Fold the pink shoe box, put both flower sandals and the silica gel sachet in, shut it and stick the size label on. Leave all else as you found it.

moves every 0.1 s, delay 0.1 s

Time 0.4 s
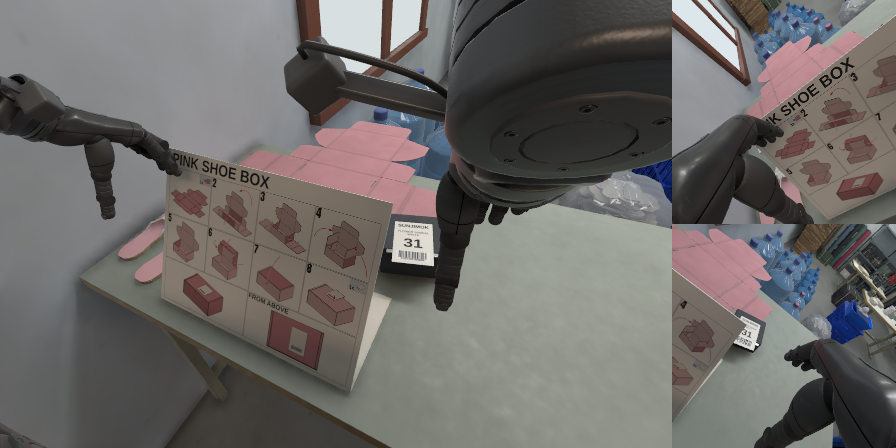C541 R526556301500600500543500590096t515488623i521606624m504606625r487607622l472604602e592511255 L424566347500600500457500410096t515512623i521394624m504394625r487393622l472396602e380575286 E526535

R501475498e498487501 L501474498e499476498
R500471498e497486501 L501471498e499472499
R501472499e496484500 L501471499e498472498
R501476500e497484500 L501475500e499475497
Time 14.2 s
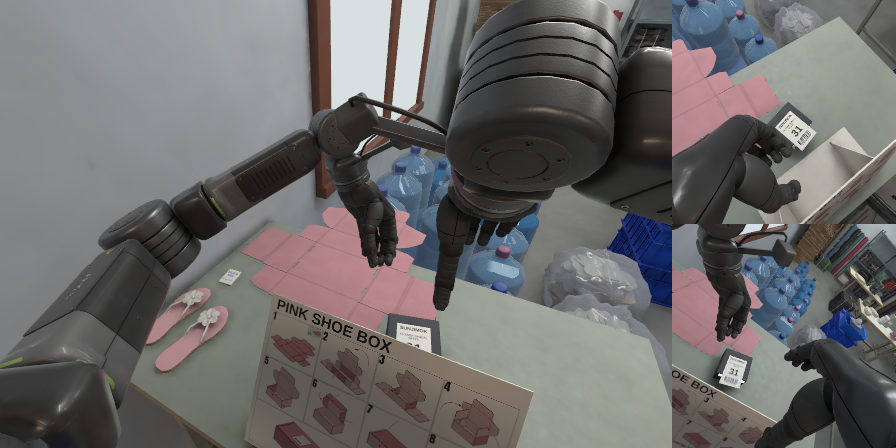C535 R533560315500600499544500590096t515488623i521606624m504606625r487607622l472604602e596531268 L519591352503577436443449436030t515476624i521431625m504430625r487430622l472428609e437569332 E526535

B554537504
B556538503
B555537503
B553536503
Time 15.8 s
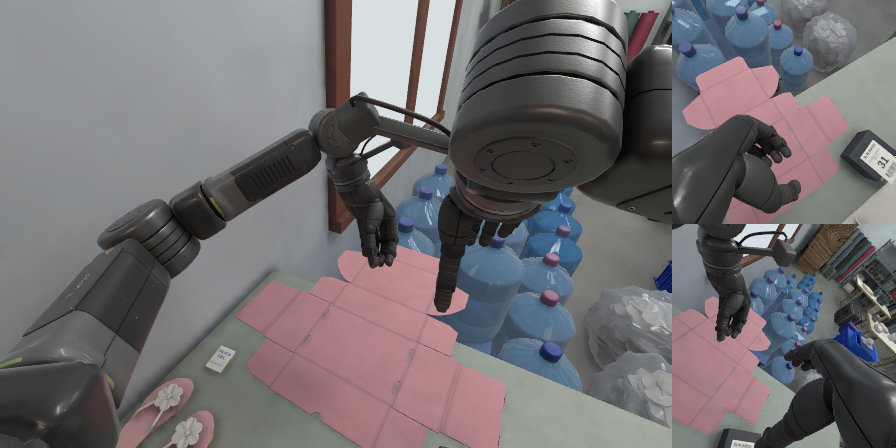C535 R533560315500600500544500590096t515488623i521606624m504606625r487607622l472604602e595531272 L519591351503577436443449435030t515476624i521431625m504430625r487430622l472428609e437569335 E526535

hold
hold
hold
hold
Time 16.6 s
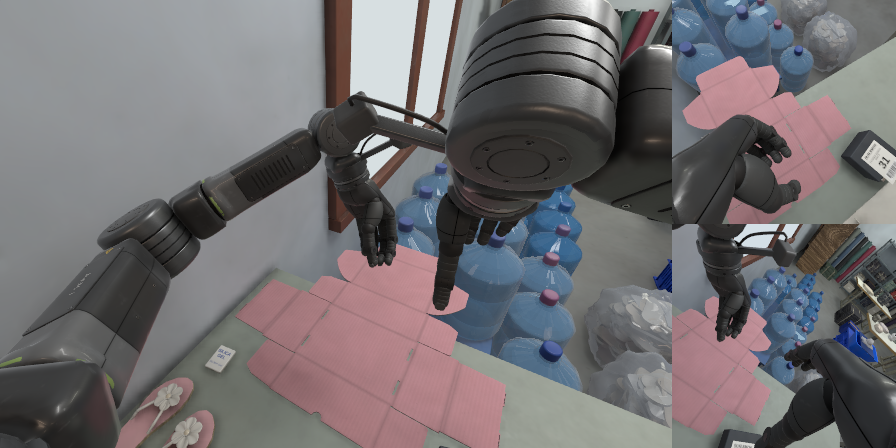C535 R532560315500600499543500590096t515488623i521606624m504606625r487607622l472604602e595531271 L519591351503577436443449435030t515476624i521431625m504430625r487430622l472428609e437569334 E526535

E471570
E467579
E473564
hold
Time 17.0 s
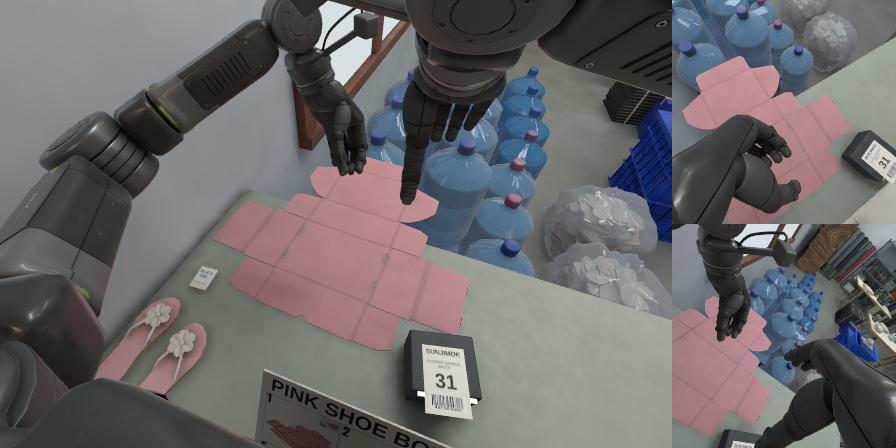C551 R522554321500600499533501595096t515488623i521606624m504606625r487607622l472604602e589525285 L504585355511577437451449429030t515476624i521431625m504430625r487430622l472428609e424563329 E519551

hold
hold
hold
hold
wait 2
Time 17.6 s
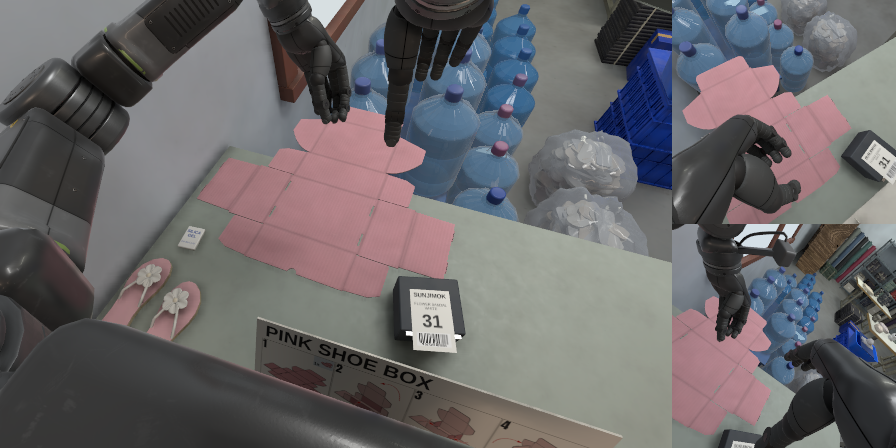C556 R518552323500600499529501596096t515488623i521606624m504606625r487607622l472604602e587523289 L499583357513577437454449427030t515476624i521431625m504430625r487430622l472428609e421561327 E517556

hold
L501500498501501500500
L502503498501502499500
L503506498502502497500e501513498
L504509498504503496500e501519497
L504511498505504496500e501522496
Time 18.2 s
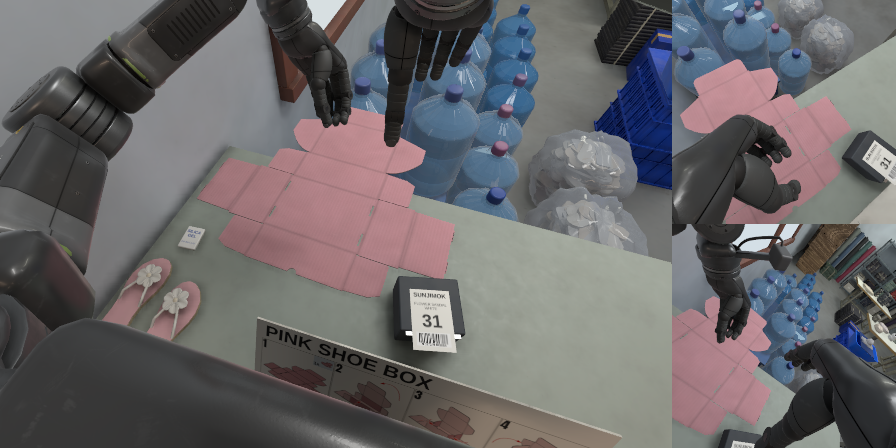C556 R518553323500600499529500596096t515488623i521606624m504606625r487607622l472604602e587523289 L500586357514578439451452427030t515476624i521431625m504430625r487430622l472428609e421564326 E517556

L503513498506505495500e501525494
L502515499507504494500e500529491
L500517500508504493500e498532488
L497519501508503493500e498534486
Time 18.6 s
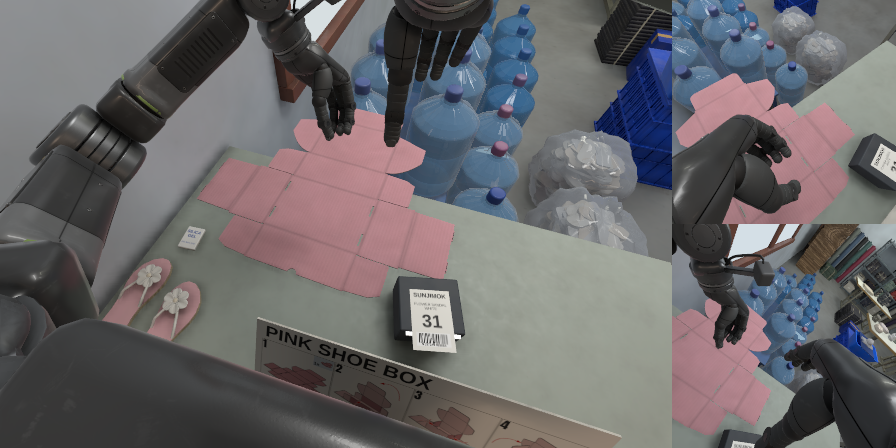C556 R518553323500600499529500596096t515488623i521606624m504606625r487607622l472604602e587523289 L501592357516582446443463427030t515476624i521431625m504430625r487430622l472428609e421574324 E517556

L493520502510502493500e497536483
L489521503511500494500e496538479
L484522504511499495500e496538475
L479523506512497496500e495536472
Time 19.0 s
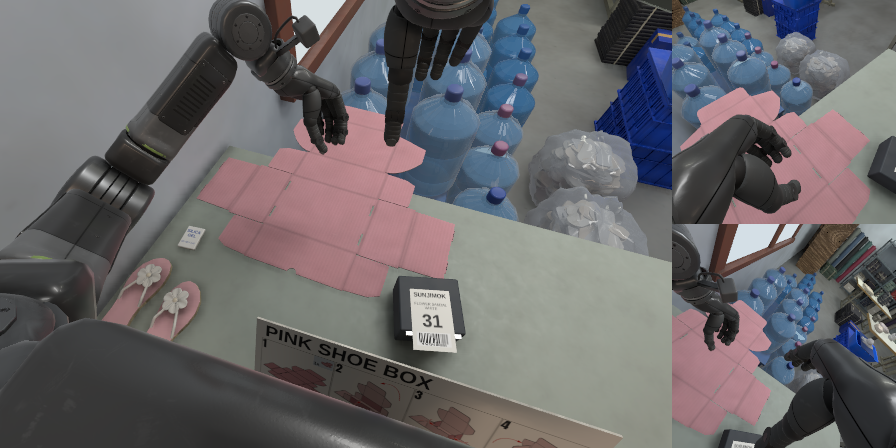C556 R518552323500600499529501596096t515488623i521606624m504606625r487607622l472604602e587523289 L497601359524587458439480424030t515476624i521431625m504430625r487430622l472428609e419589316 E517556

L472524507512495498500e493535468
L466526506512494500500e492533465
L460526504512493502500e491530463
L454525503512491504500e490527461
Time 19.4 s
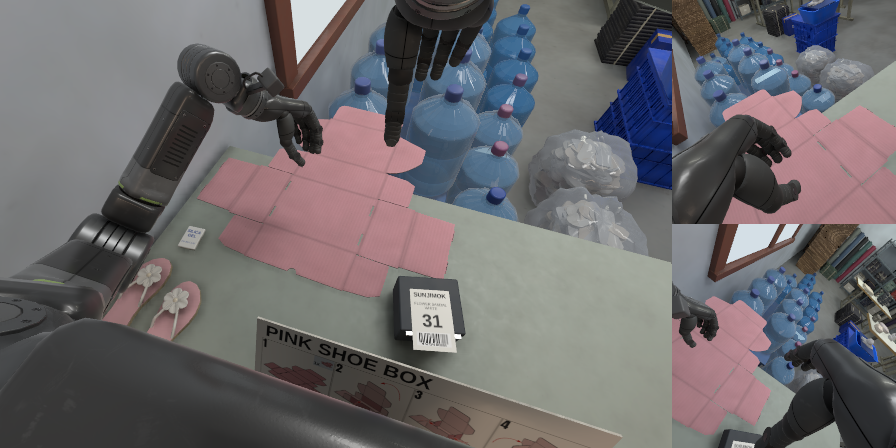C556 R518552323500600499529501596096t515488623i521606624m504606625r487607622l472604602e587523289 L484612363528593476444495417030t515476624i521431625m504430625r487430622l472428609e417604303 E517556

L450524501511490507500e490523461
L446524498510490509500e490519461
L445521495508491510500e490515462
L446518492507491511500e490511464
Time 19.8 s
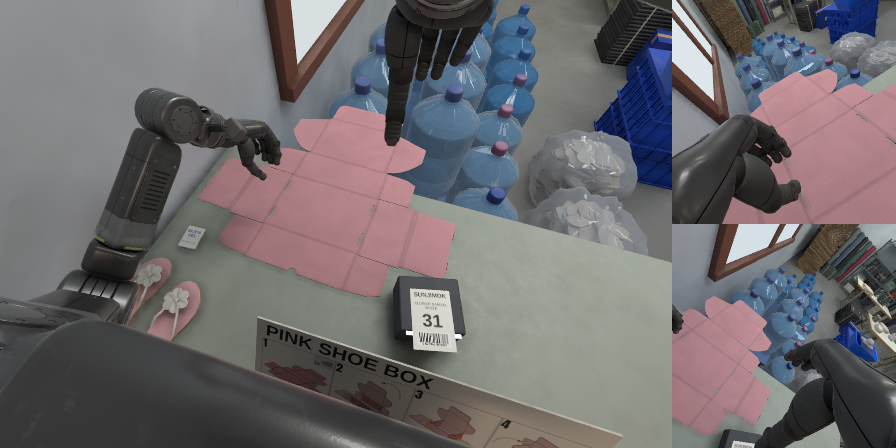C556 R518552323500600499529501596096t515488623i521606624m504606625r487607622l472604602e588523290 L462623364521598494457504410030t515476624i521431625m504430625r487430622l472428609e412614286 E517556

L448515490506492512500e491508466
L453512489505493511500e492506470
L458509489504494510500e493504474
L465506489503495509500e494502478
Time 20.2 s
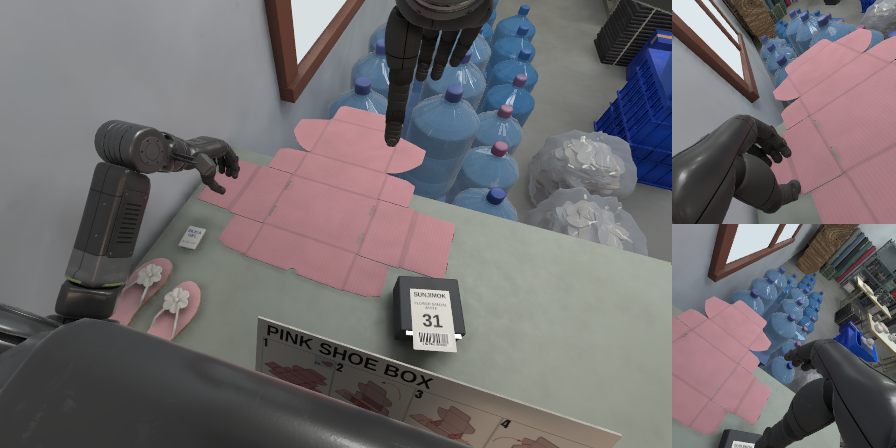C556 R519552323500600499529500596096t515488623i521606624m504606625r487607622l472604602e588523290 L439630360506600504467506406030t515476624i521431625m504430625r487430622l472428609e409618272 E517556

L473504491502496508500e495501484
L481502493501497506500e496500489
L490501496500498504500e498500495
hold
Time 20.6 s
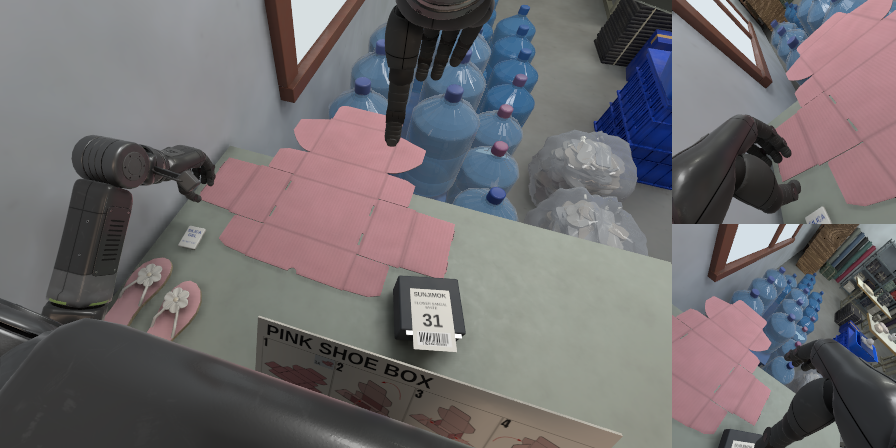C556 R519552323500600499529500596096t515488623i521606624m504606625r487607622l472604602e588523290 L428632357495600507471505404030t515476624i521431625m504430625r487430622l472428609e407619264 E517556

hold
L501498500
hold
hold
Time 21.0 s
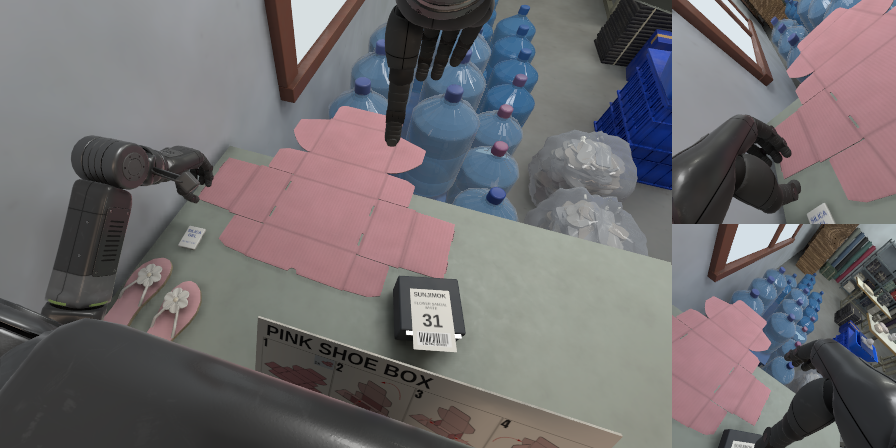C556 R519552323500600499529500596096t515488623i521606624m504606625r487607622l472604602e588523290 L428632357495600507471505404030t515476624i521431625m504430625r487430622l472428609e407619264 E517556

hold
L501499500
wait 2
R501501499
R503512498t500506501i500494501m500494500r500494500l500496502e504495496
R505526498500501499500t500511501i500489501m500488500r500488500l500491504e508491493
R508538497501502499500t500511501i500488501m500488500r500488500e509489491
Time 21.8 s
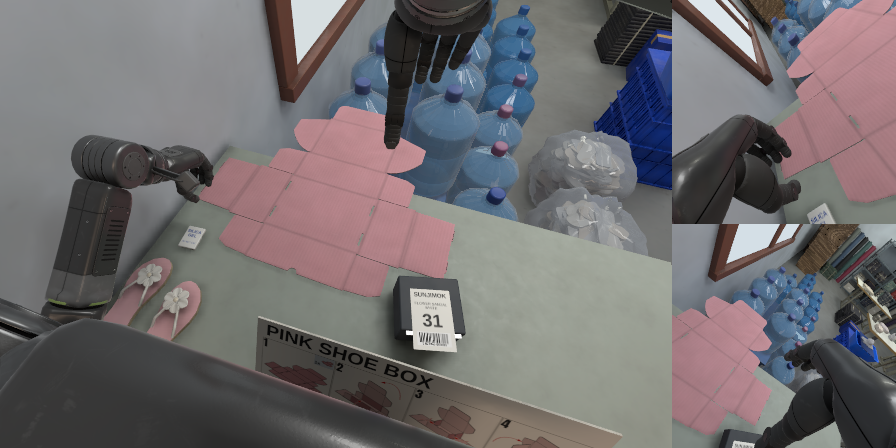C556 R519554323500600499529500596096t515489623i521604625m504605625r487605622l472603603e589523289 L428632357495600507471505404030t515476624i521431625m504430625r487430622l472428609e407619264 E517556

R510547496501503499500t500512500i500488500m500488500r500488500e507495494
R511551495500503499500t500512500i500489500m500488500r500488500l501494503e505510501
R510551496500503498500t500512500i500489500m500488500r500488500l501490503e503521507
R510552496t500513500i500489500m500488500r500488500l501485502e501526508
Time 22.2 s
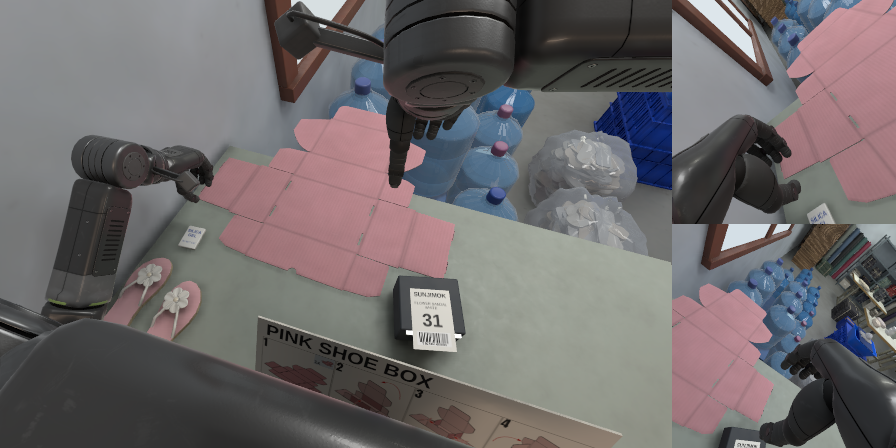C556 R522573322502600500532499595068t515505624i521588626m504589625r488589622l472595607e592522287 L428632357495600507471505404030t515476624i521431625m504430625r487430622l472428609e407619264 E517556

R509550496501502499500t500511500i500489500m500488500r500488500l500486501e502525507
R510550496501503499500t500510500i500488500m500488500r500489500l500488500
R510551496501503498500t500508500i500494500m500495500r500495500l500495500
R510552496501503498500t500502500i500496500m500496500r500496500l500495500
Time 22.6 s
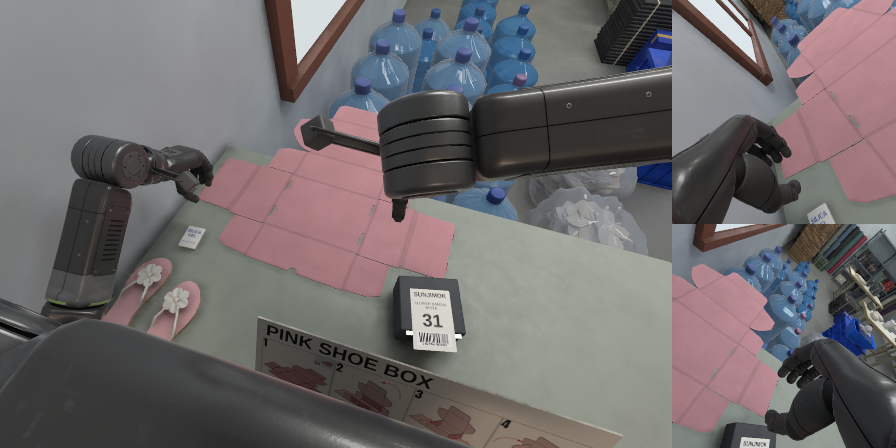C556 R526595320504600501536498593040t515519624i521574626m504573625r488574622l473577609e593533290 L428632357495600507471505404030t515476624i521431625m504430625r487430622l472428609e407619264 E517556

R510551496501503499500t500503500e497529505 Le500500499
R510551496501502499500i500497499e499534503
R509550496500502498500t500508498i500495499m500497499l500499500e500538502
R509544496500502498500t500501500i500499500m500499500e498532501
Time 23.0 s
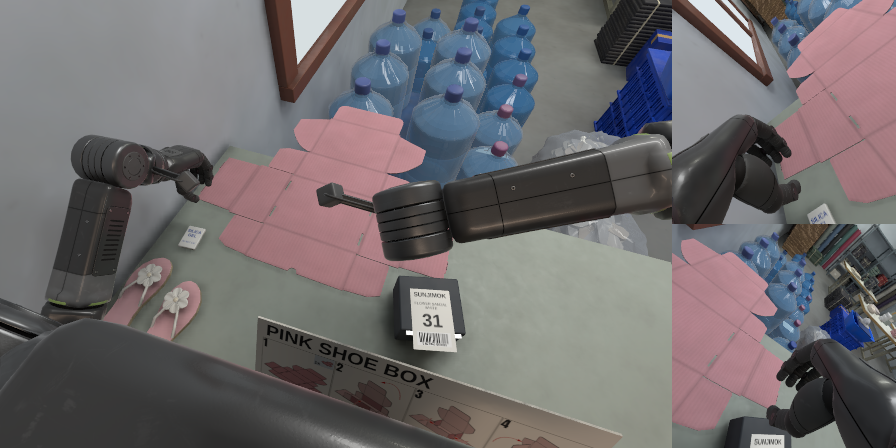C556 R530617319507600502539496592031t515523625i521569625m504570625r488570622l473572609e593546292 L428632357495600507471505404030t515476624i521431625m504430625r487430622l472428609e407619264 E517556

R507532497501502499500i500501500e497522500
R504517497e498511500
R501506498m500501500
hold
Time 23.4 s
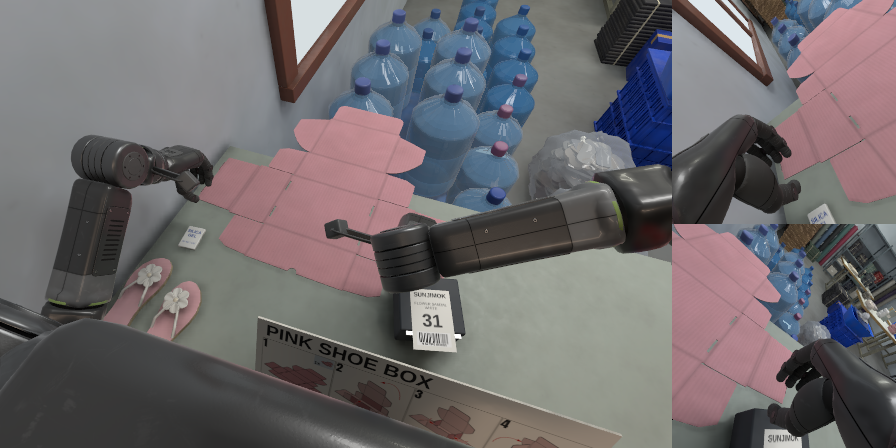C556 R532632318509600502541495591029t515525624i521568625m504569625r488570622l473572609e592557292 L428632357495600507471505404030t515476624i521431625m504430625r487430622l472428609e407619264 E517556

hold
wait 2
R502498500
R502498499
hold
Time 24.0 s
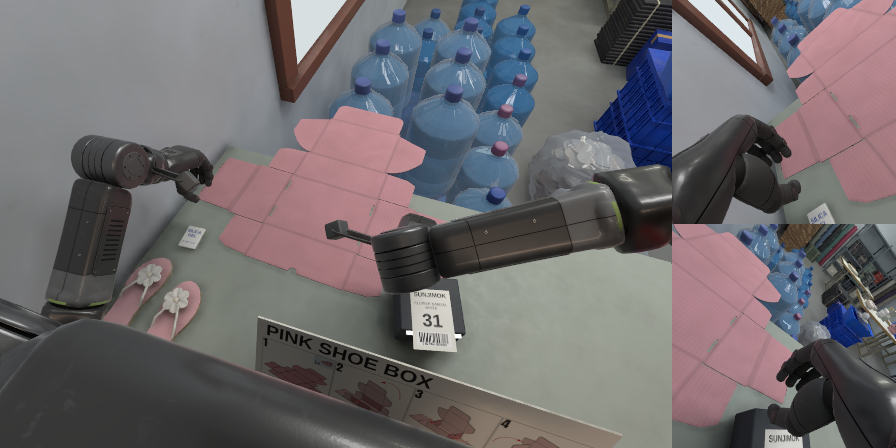C556 R533632318509600502541495591029t515524624i521569625m504570625r488570622l473572609e592557292 L428632357495600507471505404030t515476624i521431625m504430625r487430622l472428609e407619264 E517556

R501499499
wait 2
R500507501496502502500 L501508501496500501500
R499517503492504504500 L501518502492500502500
R498526504490505505500 L502527502490500503500
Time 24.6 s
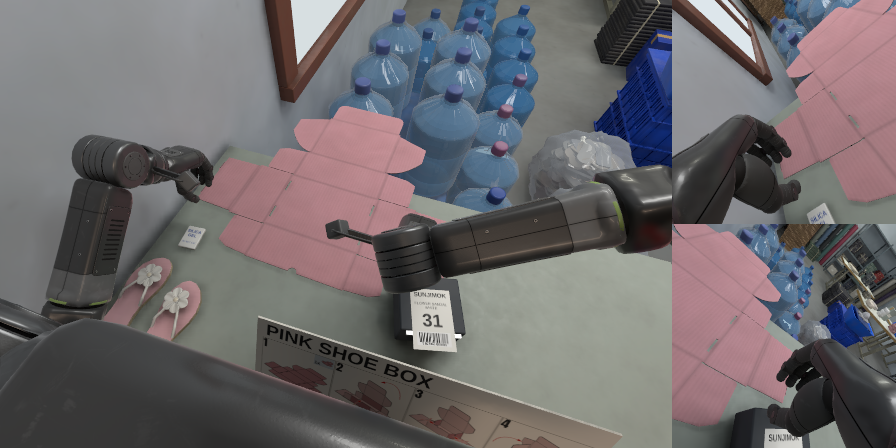C556 R533632318508600500542497591029t515524624i521569625m504570625r488570622l473572609e592557292 L428633358494600505471503404030t515476624i521431625m504430625r487430622l472428609e407619265 E517556

R499531503491504505500e496517499 L502531502491500503500
R499534501495503503500 L502534501
R500533500 L501532500
R500528499 L501527498500500500500
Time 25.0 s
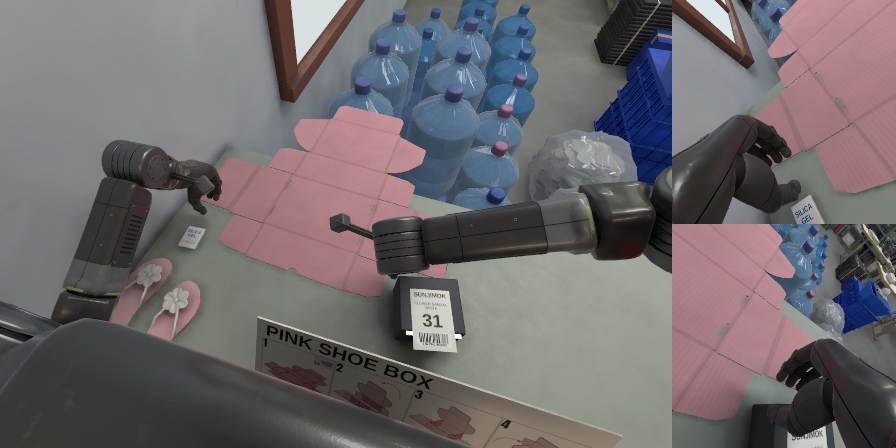C556 R531647319501599487548511587029t515524624i521569625m504570625r488570622l473572609e591567291 L428648358491599492472490405030t515476624i521431625m504430625r487430622l472428609e409620266 E517556

R501521499 L500520498
R501512499 L501511499
hold
hold
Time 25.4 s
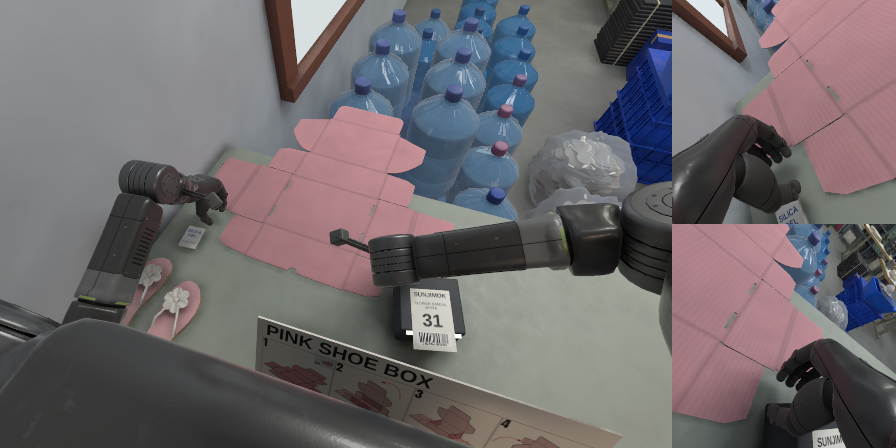C556 R531655319501599487548511587029t515524624i521569625m504570625r488570622l473572609e590571291 L428655358491599492472490405030t515476624i521431625m504430625r487430622l472428609e410621265 E517556

hold
R501504500 L501504499
R501510500e500510497 L502510499
R501514499e501517494 L503514499
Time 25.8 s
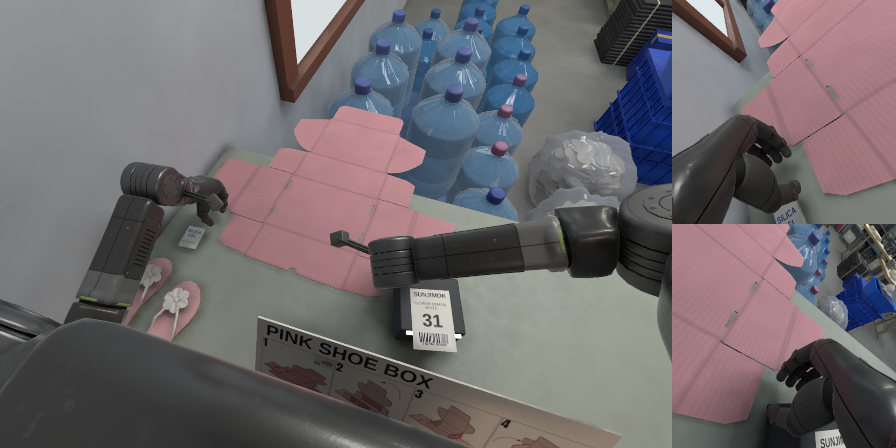C556 R532656319501599488548510587029t515524624i521569625m504570625r488570622l473572609e590572291 L428657358491599492472490405030t515476624i521431625m504430625r487430622l472428609e410621265 E517556

R501514499e500517494 L502513499
R501511500 L501510499
R500507500 L501506499
L501503499
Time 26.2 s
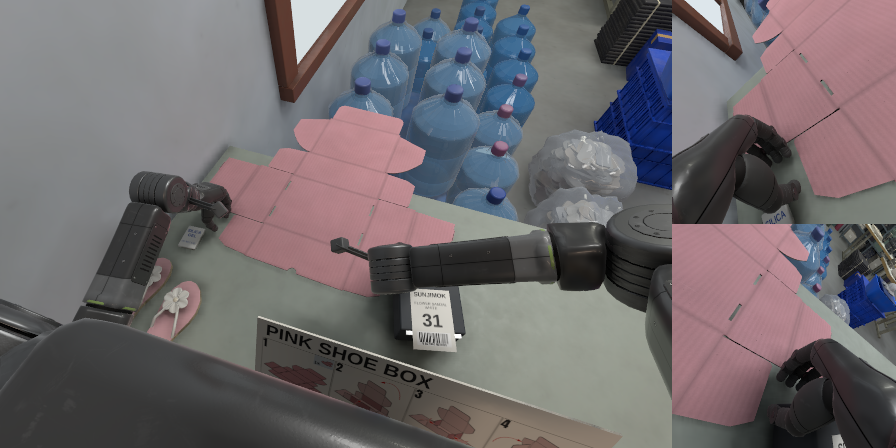C556 R531662319501599487548510587029t515524624i521569625m504570625r488570622l473572609e589578289 L428662358491599492472490405030t515476624i521431625m504430625r487430622l472428609e411622263 E517556

hold
hold
hold
R501501499 L500501499
R501503499 L500502499
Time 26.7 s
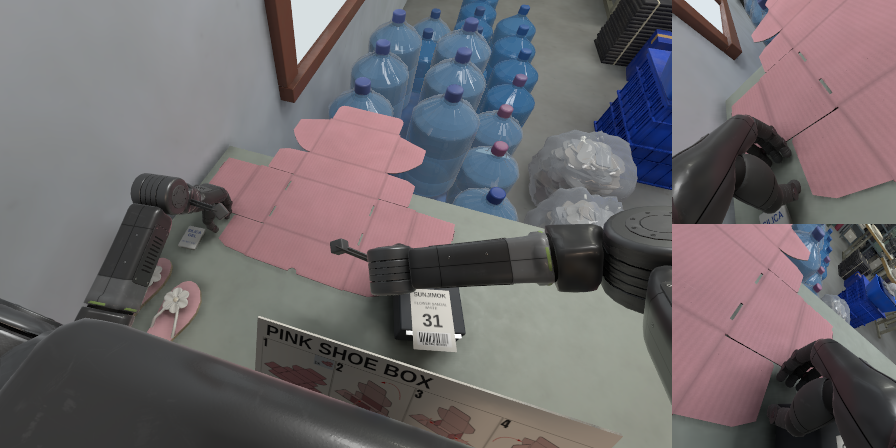C556 R531662319501599488548510587029t515524624i521569625m504570625r488570622l473572609e589578289 L429663358491599493472490405030t515476624i521431625m504430625r487430622l472428609e412622263 E517556

L501502499
Ri500501501 Li500499501
hold
Li501498501
R500501499i500502501
R498501499499498500500 L503501497
R497500500499497500500 L505501496
